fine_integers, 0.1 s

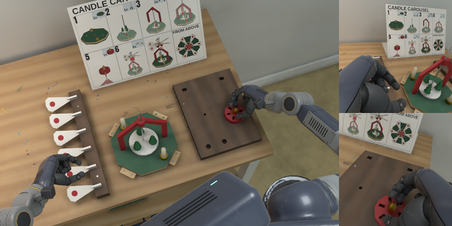R 492 -313 40, 0 48 -88, 100 0 -1, 30, tips 15 24 125, 23 69 125, 6 69 125, -10 40 66, -22 39 60. L 407 202 182, 6 -71 -70, -100 1 -9, 8, tips 15 -31 124, 16 -63 125, 6 -44 75, -10 -40 66, -21 -39 60. Base. Camera -37 88 1307, 42 -14 -90, -32 -95 -1
49165,-31317,3994,-19424,-19325,-4934,3005,1496,2429,12455,2344,6943,12527,585,6926,12514,-1027,3996,6607,-2171,3859,6008,40724,20177,18193,17433,-18196,8163,768,1473,-3071,12446,1552,-6297,12529,617,-4382,7453,-983,-4030,6597,-2149,-3912,5955,0,0,0

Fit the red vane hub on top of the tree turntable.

49161,-31318,4010,-19426,-19329,-4938,2428,1496,2929,12455,2344,6543,12527,585,6525,12514,-1031,3988,6609,-2145,3859,6007,40708,20173,18198,17431,-18195,8165,791,1469,-3063,12447,1450,-6320,12586,607,-4373,7471,-965,-4027,6580,-2125,-3911,6011,5,3,1
